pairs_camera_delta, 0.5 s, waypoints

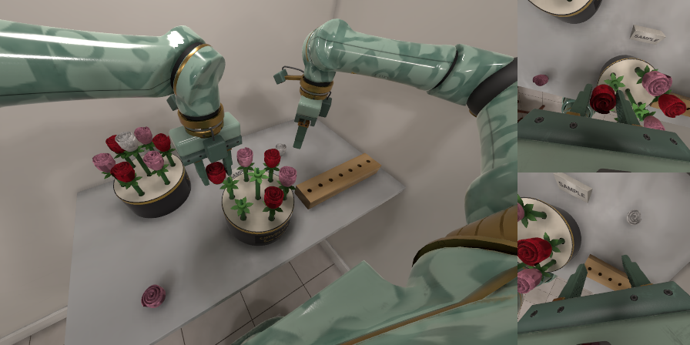R 113 -101 522, -8 64 76, 30 -72 63, 64. L -90 3 409, 0 67 75, 85 -40 36, 42. Base. Camera 508, 0 -65 -76

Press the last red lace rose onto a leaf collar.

R: position x=-23 y=-33 z=+113 rotation rx=-0.3 ry=+10.6 rz=+7.0 | L: position x=+18 y=-8 z=+8 rotation rx=+0.5 ry=-1.4 rz=-1.6 grip=-4 | base forward=+0 left=+0 turn_left=+0.0
